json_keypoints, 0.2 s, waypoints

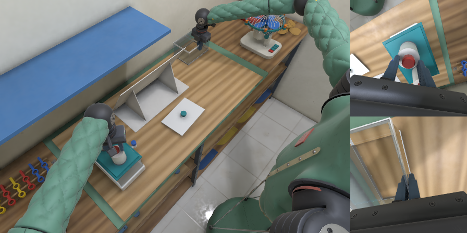R 821 -604 87, 0 -1 -100, -99 15 -1, 4. L 685 247 246, 0 0 -100, 71 70 0, 40. Base. Camera 278 432 1021, 33 -46 -82, -82 -57 0
{"right": {"points": [820.8, -603.8, 207.4, 833.1, -606.2, 87.5, 809.6, -602.6, 87.4]}, "left": {"points": [685.6, 246.3, 365.6, 706.6, 267.7, 245.6, 664.2, 225.5, 245.6]}, "base": [0.0, 0.0, 0.000]}

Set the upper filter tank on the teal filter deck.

{"right": {"points": [821.5, -604.0, 207.1, 831.5, -605.9, 87.1, 811.5, -602.9, 87.1]}, "left": {"points": [685.6, 246.9, 365.5, 694.5, 275.2, 245.4, 677.3, 217.8, 245.5]}}
